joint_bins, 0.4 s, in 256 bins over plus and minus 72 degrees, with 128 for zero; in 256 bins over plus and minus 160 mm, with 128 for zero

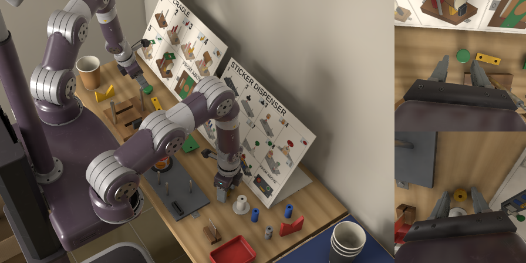R joints -7 72 -2 103 1 8 67, 437 -144 15, -1 0 -100, 88 47 -1, 51. L joints 39 51 22 96 107 15 29, 427 414 71, 34 -3 -94, -11 -99 -1, 52. Torso joints 806. Base. Camera -166 -949 1504, 34 55 -76, 85 -53 -1

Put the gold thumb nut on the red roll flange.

128 128 128 128 127 129 129 52 128 128 128 128 128 128 128 141 128 128 128 128
